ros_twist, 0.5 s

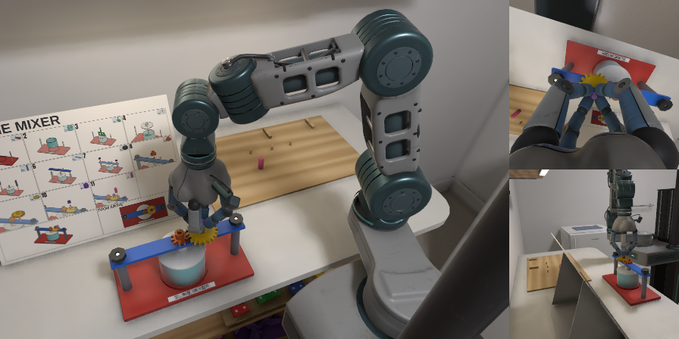R 341 287 156, 0 0 -100, 49 87 0, 10, tips 0 -14 156, 15 0 156, 0 15 156, -14 0 156. Base. Camera -136 425 736, 66 -34 -66, -41 -91 6

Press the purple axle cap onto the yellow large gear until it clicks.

twist: {linear: {x: 0.000, y: 0.000, z: -0.007}, angular: {x: 0.00, y: 0.00, z: 0.00}}
gripper: {position: 0.000}
thumb: {thumb_x: 0.000, thumb_y: 0.002, thumb_z: -0.001}
index: {index_x: 0.000, index_y: 0.000, index_z: 0.000}
middle: {middle_x: 0.000, middle_y: -0.001, middle_z: -0.003}
ring: {ring_x: 0.000, ring_y: 0.000, ring_z: 0.000}
cmd_vel: {linear: {x: 0.000, y: 0.000}, angular: {z: 0.000}}
